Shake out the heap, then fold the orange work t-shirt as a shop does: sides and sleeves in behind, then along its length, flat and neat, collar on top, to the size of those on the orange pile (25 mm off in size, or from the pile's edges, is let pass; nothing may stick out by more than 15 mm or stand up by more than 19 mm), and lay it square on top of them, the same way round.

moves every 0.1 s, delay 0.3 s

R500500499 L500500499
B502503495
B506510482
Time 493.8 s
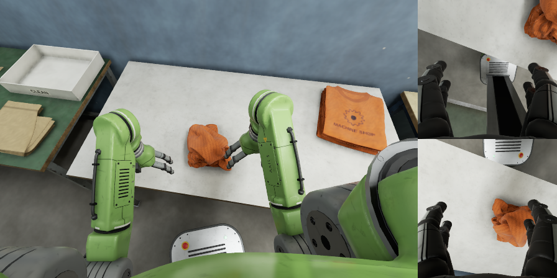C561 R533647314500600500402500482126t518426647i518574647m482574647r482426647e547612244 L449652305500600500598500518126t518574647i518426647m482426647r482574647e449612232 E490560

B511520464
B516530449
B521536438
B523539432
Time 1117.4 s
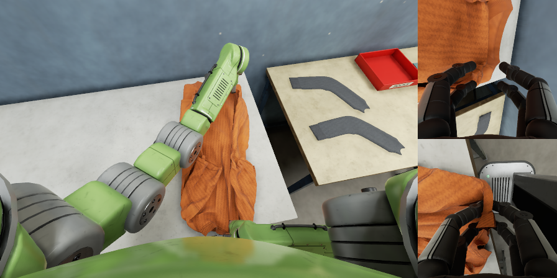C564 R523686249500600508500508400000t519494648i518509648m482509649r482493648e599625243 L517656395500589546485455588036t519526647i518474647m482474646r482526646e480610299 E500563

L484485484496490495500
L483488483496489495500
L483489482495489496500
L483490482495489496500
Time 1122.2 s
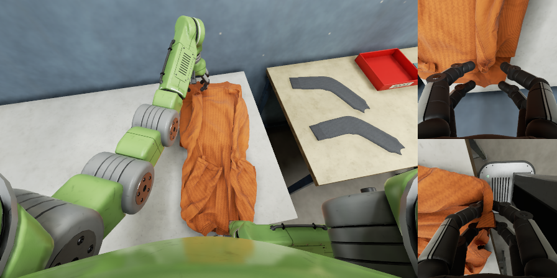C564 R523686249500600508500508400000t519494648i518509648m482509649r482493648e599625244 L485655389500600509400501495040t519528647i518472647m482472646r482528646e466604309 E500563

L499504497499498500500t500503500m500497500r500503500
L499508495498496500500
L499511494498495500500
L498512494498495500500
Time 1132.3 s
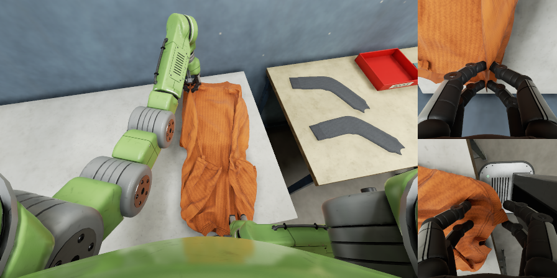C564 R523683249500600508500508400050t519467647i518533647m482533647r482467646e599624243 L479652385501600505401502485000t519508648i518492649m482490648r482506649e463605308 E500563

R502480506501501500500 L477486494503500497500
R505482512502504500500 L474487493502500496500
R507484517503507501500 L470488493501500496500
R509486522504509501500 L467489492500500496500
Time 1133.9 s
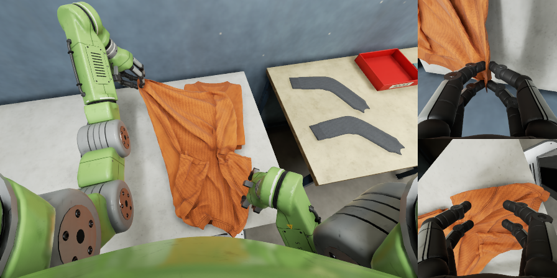C564 R536656282500598521462519410050t519467647i518533647m482533647r482467646e570623205 L432635375524596513404525486000t519508648i518492649m482490648r482506649e436606299 E500563

R508482533502514503500 L472496493500500497500
R508481533502514503500 L472497493500500498500
R508481533502514503500 L471497493500500498500
R508481534502514503500 L471497493500500498500
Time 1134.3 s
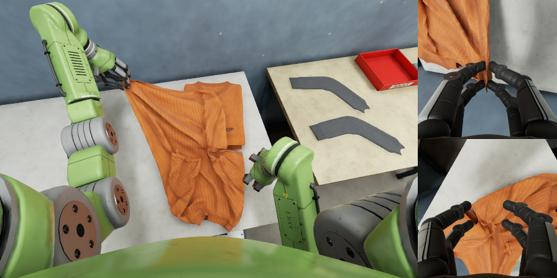C564 R539649297500597523443519420050t519467647i518533647m482533647r482467646e557625215 L420633373528595513405529487000t519508648i518492649m482490648r482506649e429603298 E500563

R507483530502513503500 L474497494500500498500
R504489518502508502500 L485497496
R502496505 L495498497
L501498498500500500500
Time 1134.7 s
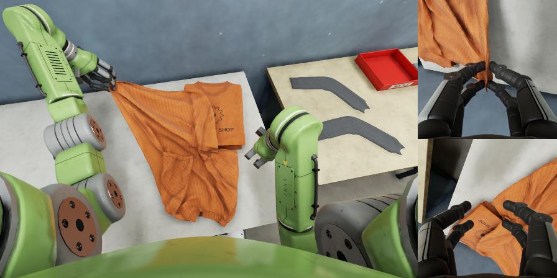C564 R542641311500597525428517433050t519467647i518533647m482533647r482467646e551624230 L408633370531594512406533487000t519508648i518492649m482490648r482506649e423600298 E500563

R501500498500500500500 L502498498
hold
R501500499 Le500492500
hold
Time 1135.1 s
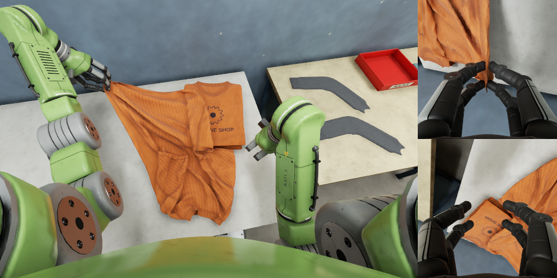C564 R543640314500597526424517437050t519467647i518533647m482533647r482467646e550623234 L405632370532594512407534487000t519508648i518492649m482490648r482506649e420598298 E500563

hold
hold
hold
hold
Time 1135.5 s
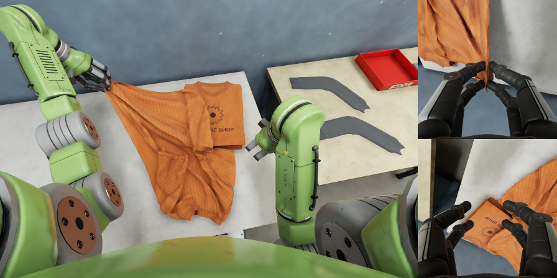C564 R543640314500597526424517437050t519467647i518533647m482533647r482467646e550623235 L405632370532594512407534487000t519508648i518492649m482490648r482506649e420597298 E500563

R501500499 L502499499
R502500500
L502499499
hold
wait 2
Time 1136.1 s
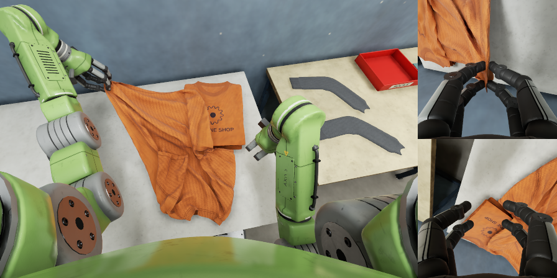C564 R543640314500597526424517437050t519467647i518533647m482533647r482467646e550623235 L406632370532594512407533487000t519508648i518492649m482490648r482506649e421598298 E500563

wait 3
L502485496505502503500
L503472494510504506500
L505466493513505507500
L505467493513505508500
L504467493512504508500
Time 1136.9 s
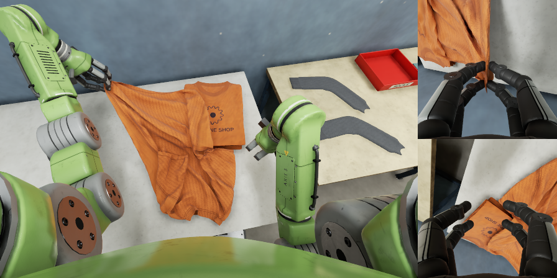C564 R543640314500597526424517437050t519467647i518533647m482533647r482467646e550623235 L406631369531594514406532488000t519508648i518492649m482490648r482506649e421598297 E500563

L503467494512504507500
L503468494512505507500
L503468494512505507500
L504468494512505507500
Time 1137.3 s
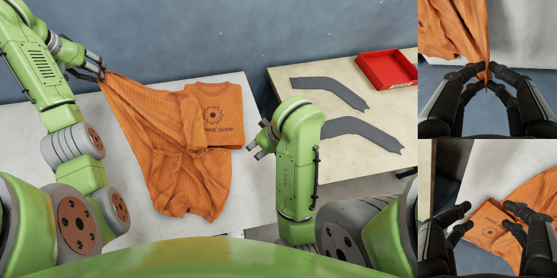C564 R543640314500597526424517437050t519467647i518533647m482533647r482467646e550623235 L407617368521593530403523500000t519508648i518492649m482490648r482506649e424599291 E500563

L504468493513505507500
L504467493513505507500
L504466494512504507500
L504464495511503504500
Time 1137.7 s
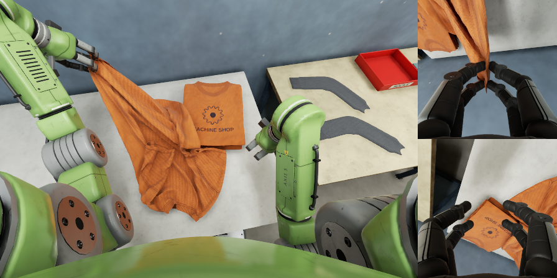C564 R543640314500597526424517437050t519467647i518533647m482533647r482467646e550623235 L408604366515588545401511509000t519508648i518492649m482490648r482506649e426599287 E500563

L503463495510502500500
L503461494510501498500
L503460494510501498500
L503460494510501499500
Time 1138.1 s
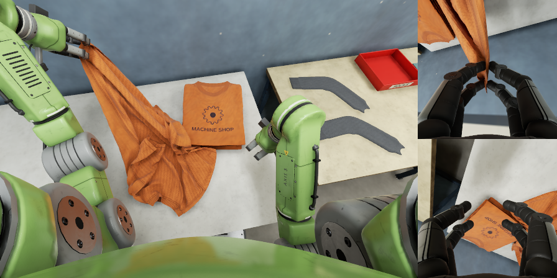C564 R543640314500597526424517437050t519467647i518533647m482533647r482467646e550623235 L409589364510580559401500516000t519508648i518492649m482490648r482506649e426599286 E500563

L503460494509501498500
L503460494509501498500
L504460495510501498500
L503460495510501498500
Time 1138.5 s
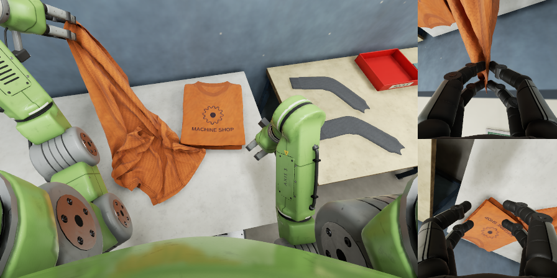C564 R543640314500597526424517437050t519467647i518533647m482533647r482467646e550623235 L410573363512571570402500518000t519508648i518492649m482490648r482506649e423595287 E500563

L503460494510501498500
L503460494510500498500
L504463494509500499500
L503476496506501499500
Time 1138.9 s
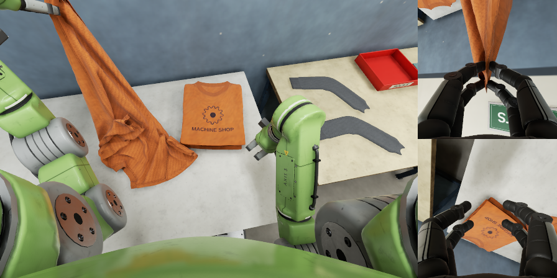C564 R543640314500597526424517437050t519467647i518533647m482533647r482467646e550623235 L411556361515560578402500519000t519508648i518492649m482490648r482506649e418590289 E500563

L502490498
L501498499501500500500
hold
hold
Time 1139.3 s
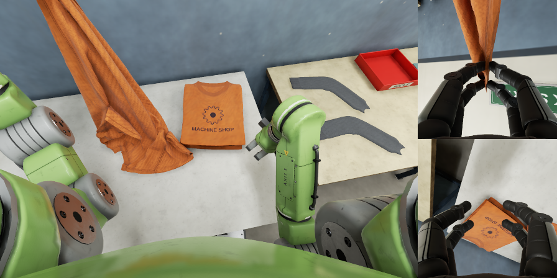C564 R543640314500597526424517437050t519467647i518533647m482533647r482467646e550623235 L412542360517551585402500520000t519508648i518492649m482490648r482506649e413585292 E500563

hold
hold
hold
hold
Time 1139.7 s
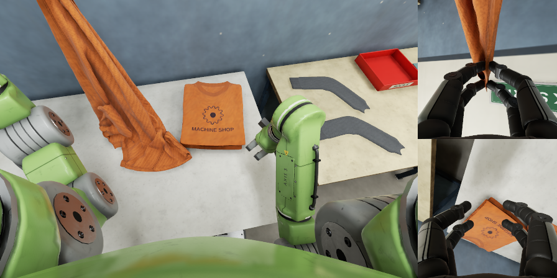C564 R543640314500597526424517437050t519467647i518533647m482533647r482467646e550623235 L412542360517550585402500519000t519508648i518492649m482490648r482506649e413585292 E500563

hold
hold
hold
hold
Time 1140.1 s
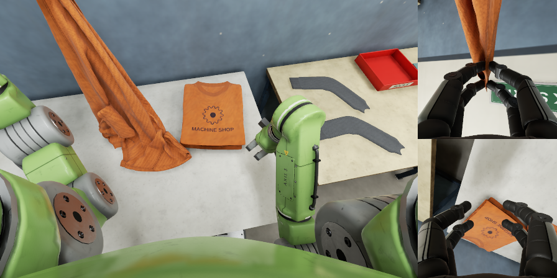C564 R543640314500597526424517437050t519467647i518533647m482533647r482467646e550623235 L412542360517550585402500520000t519508648i518492649m482490648r482506649e413585292 E500563

hold
hold
hold
hold
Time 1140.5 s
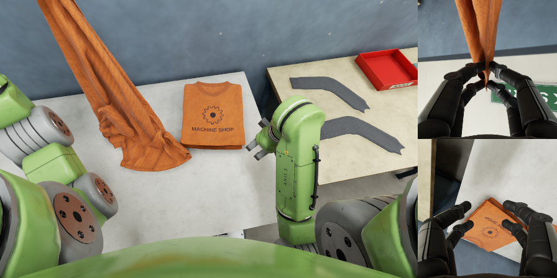C564 R543640314500597526424517437050t519467647i518533647m482533647r482467646e550623235 L412542360517550585402500520000t519508648i518492649m482490648r482506649e413585292 E500563

hold
hold
hold
hold
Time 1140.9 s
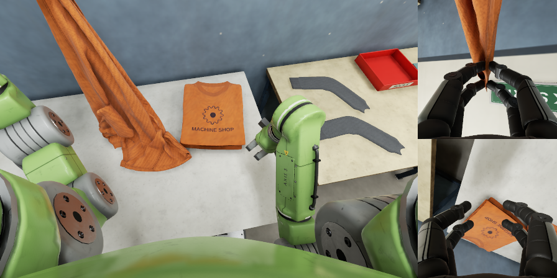C564 R543640314500597526424517437050t519467647i518533647m482533647r482467646e550623235 L412542360517550585402500520000t519508648i518492649m482490648r482506649e413585292 E500563

hold
hold
hold
hold
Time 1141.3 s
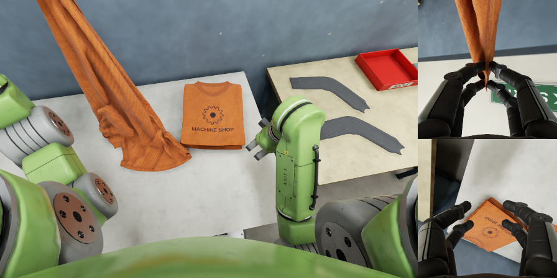C564 R543640314500597526424517437050t519467647i518533647m482533647r482467646e550623235 L412542360517550585402500520000t519508648i518492649m482490648r482506649e413585292 E500563

hold
hold
hold
hold
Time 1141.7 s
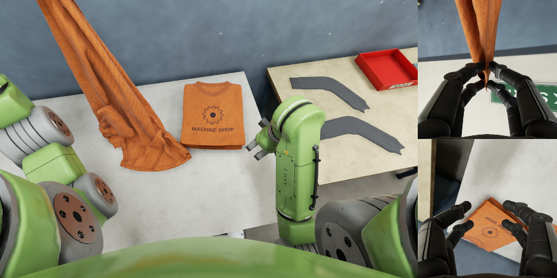C564 R543640314500597526424517437050t519467647i518533647m482533647r482467646e550623235 L412542360517550585402500520000t519508648i518492649m482490648r482506649e413585292 E500563

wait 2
L502498499 B500501500
L504498499 B500502501
L505499499 B500503501
L505500500 B499503501
L506499500 B499504501
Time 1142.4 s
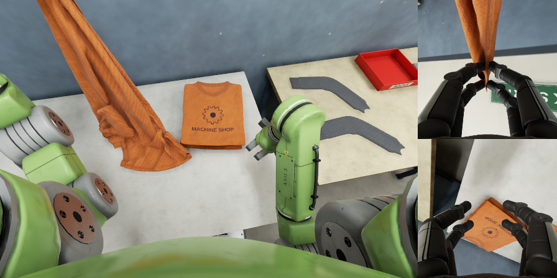C564 R543640314500597526424517437050t519467647i518533647m482533647r482467646e550623235 L412542360517550585402500520000t519508648i518492649m482490648r482506649e413585292 E500563

L508498500500501500500 B499505502
L509498500 B499506502
L509499502 B499507502
L510499502 B499508503
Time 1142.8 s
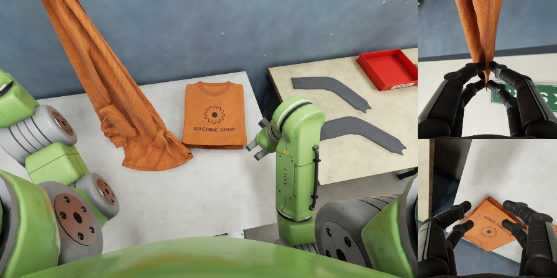C564 R543640314500597526424517437050t519467647i518533647m482533647r482467646e550623235 L415542361517550585402500520000t519508648i518492649m482490648r482506649e415585293 E500563

L512499502 B498509503
L513499502500501500500 B498509503
L514499501 B498509503
L515499501501501500500 B498510504
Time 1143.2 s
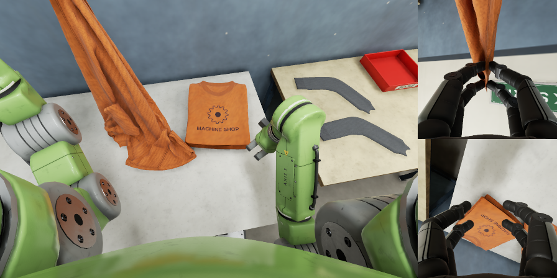C564 R543640314500597526424517437050t519467647i518533647m482533647r482467646e550623235 L419542362518550585402500520000t519508648i518492649m482490648r482506649e417585294 E500563

L516499503501501500500 B498511504
L516499503500501500500 B498512504
L517499503500501500500 B498513504
L518499503500501500500 B498513504
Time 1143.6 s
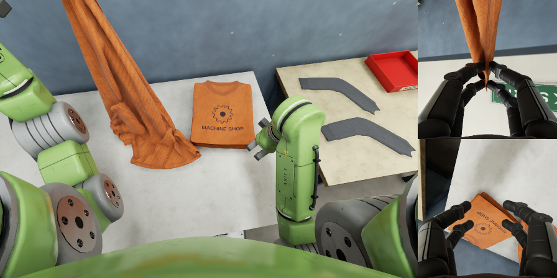C564 R543640314500597526424517437050t519467647i518533647m482533647r482467646e550623235 L424542364519550585402500522000t519508648i518492649m482490648r482506649e421585296 E500563

L518498503 B498514505
L519499503500501500500 B497514505
L521499503 B497515505
L521499503501502500500 B497515505
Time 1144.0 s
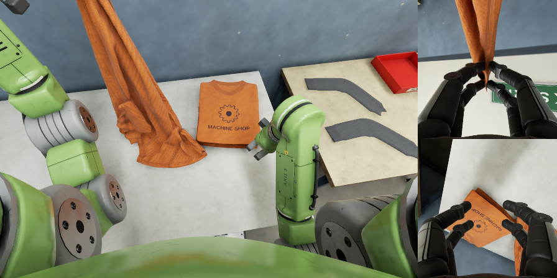C564 R543640314500597526424517437050t519467647i518533647m482533647r482467646e551623235 L431542365520550584403500523000t519508648i518492649m482490648r482506649e426585297 E500563

L521498503 B497516505
L521499504500501500500 B497516506
L522499504500501500500 B497516506
L523499503 B497516506
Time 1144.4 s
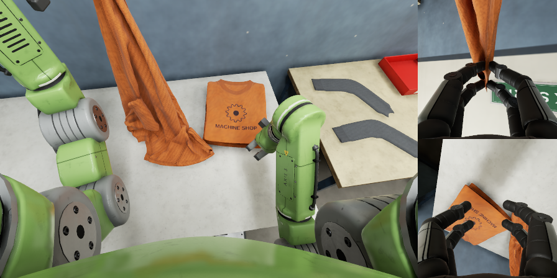C564 R543640314500597526424517437050t519467647i518533647m482533647r482467646e550623235 L440542368521550584403500525000t519508648i518492649m482490648r482506649e432586299 E500563

L524499503500502500500 B497517505
L524499503 B497517506
L524499504 B497518506
L524499503501501500500 B497518506
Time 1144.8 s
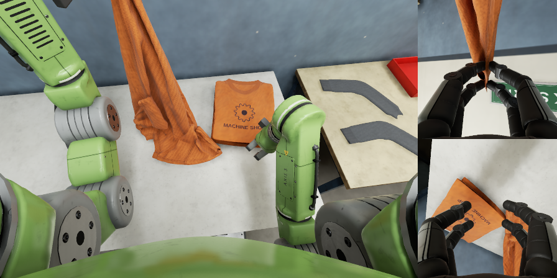C564 R543640314500597526424517437050t519467647i518533647m482533647r482467646e551623235 L449542370522550584403500526000t519508648i518492649m482490648r482506649e439586301 E500563

L524498503501502500500 B497518506
L523499503 B496518506
L525499503500501499500 B496518506
L525499503500501499500 B497518506
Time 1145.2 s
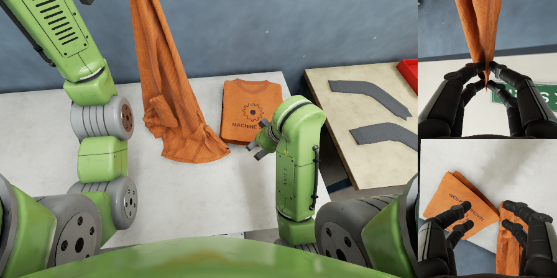C564 R543640314500597526424517437050t519467647i518533647m482533647r482467646e551623235 L459542372524550583404500528000t519508648i518492649m482490648r482506649e446585302 E500563

L524498502500502500500 B497517506
L524499503 B497518506
L524499503 B496518506
L524499503501501500500 B497518506
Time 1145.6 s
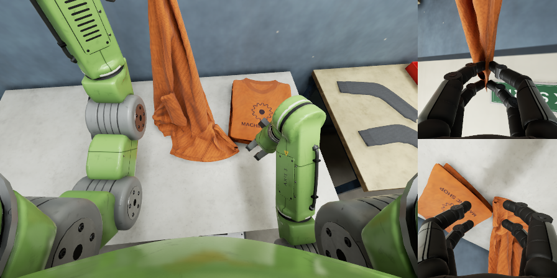C564 R543640314500597526424517437050t519467647i518533647m482533647r482467646e551623235 L469542374525550583404500529000t519508648i518492649m482490648r482506649e453585303 E500563

L523499502501502500500 B497517506
L523499501 B497517506
L523500502500501500500 B496517506
L523499502500501500500 B497517506
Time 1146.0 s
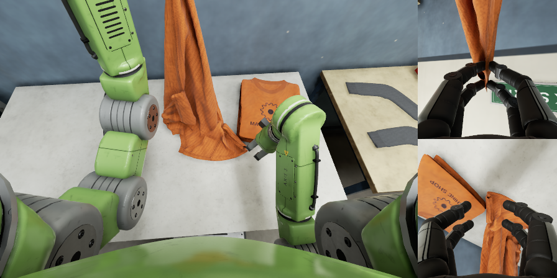C564 R543640314500597526424517437050t519467647i518533647m482533647r482467646e551623235 L479542376527550582405500531000t519508648i518492649m482490648r482506649e460585304 E500563

L522498501500502499500 B497516506
L521499502 B497516505
L520499502 B497515505
L520499501500501500500 B498515505
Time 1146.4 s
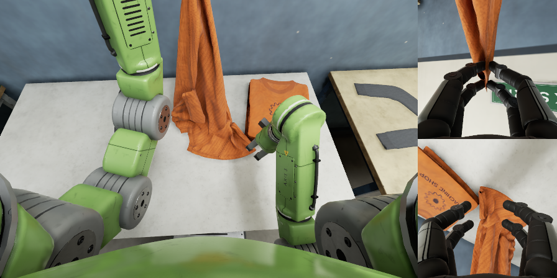C564 R543640314500597526424517437050t519467647i518533647m482533647r482467646e550623235 L489542377528550582405500533000t519508648i518492649m482490648r482506649e466584304 E500563

L519499500 B498514505
L519499501501501500500 B497514505
L518499501501501500500 B497514505
L517499500 B498513504
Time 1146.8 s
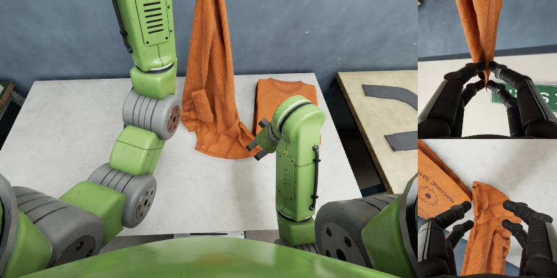C564 R543640314500597526424517437050t519467647i518533647m482533647r482467646e550623235 L497542378530550581406500534000t519508648i518492649m482490648r482506649e471583305 E500563

L515498500500501500500 B498512504
L515499500 B498511504
L515500500500501500500 B498511504
L514499500501501500500 B498510503
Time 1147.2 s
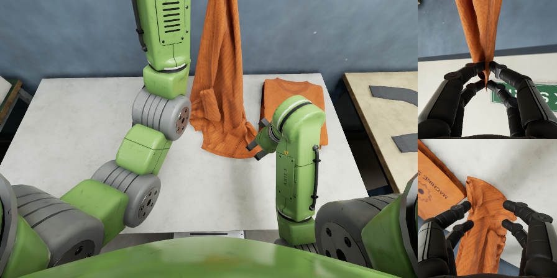C564 R543640314500597526424517437050t519467647i518533647m482533647r482467646e550623235 L505542379530550581406500535000t519508648i518492649m482490648r482506649e476583304 E500563

L513498500 B498510503
L511499499500501500500 B498509503
L510499499 B499508503
L509499499 B499507503
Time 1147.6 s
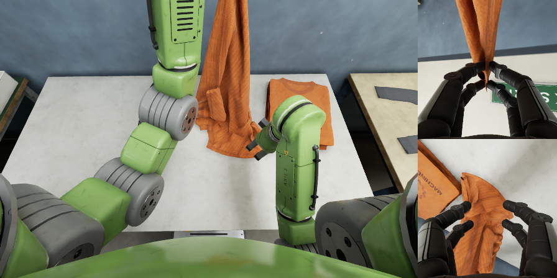C564 R543640314500597526424517437050t519467647i518533647m482533647r482467646e550623235 L511542380531550581407500536000t519508648i518492649m482490648r482506649e479582304 E500563

L508499500 B499507502
L507499500501501500500 B499506502
L506499499 B499505502
L505498498 B499504502
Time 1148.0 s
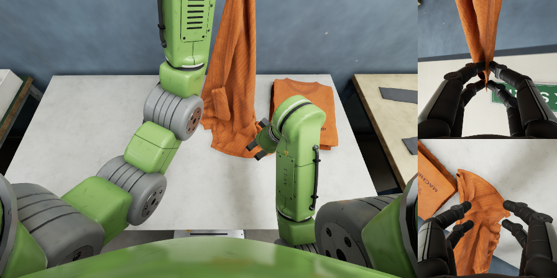C564 R543640314500597526424517437050t519467647i518533647m482533647r482467646e550623235 L516542380532550580407500537000t519508648i518492649m482490648r482506649e482581304 E500563

L504498498 B499503501
B500502500
L501499499
hold
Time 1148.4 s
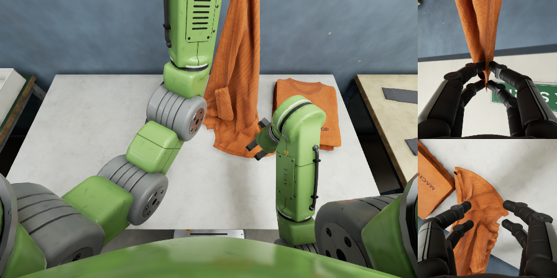C564 R543640314500597526424517437050t519467647i518533647m482533647r482467646e550623235 L519542381533550580407500538000t519508648i518492649m482490648r482506649e483581303 E500563

hold
hold
R499499498
hold
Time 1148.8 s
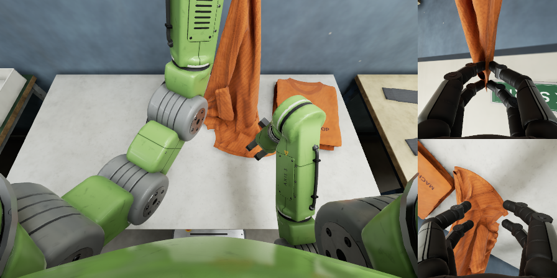C564 R543640314500597526424517437050t519467647i518533647m482533647r482467646e549623235 L519542381533550580407500538000t519508648i518492649m482490648r482506649e484581303 E500563

hold
hold
hold
hold
